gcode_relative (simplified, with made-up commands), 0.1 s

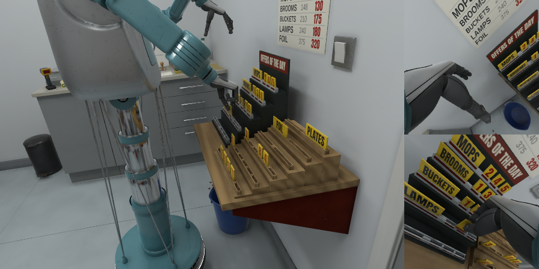R 402 -60 133, 8 -1 -100, 99 -12 9, 0, tips 15 39 125, 17 54 126, 6 44 66. L 432 221 398, 0 0 -100, -100 0 0, 96, tips 15 12 123, 21 -106 124, 4 -106 125. Base. Camera 164 -1015 479, 11 90 -42, 98 -16 -9

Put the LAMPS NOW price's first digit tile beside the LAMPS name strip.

T1 G91 G1 X3.4 Y6.6 Z-1.6
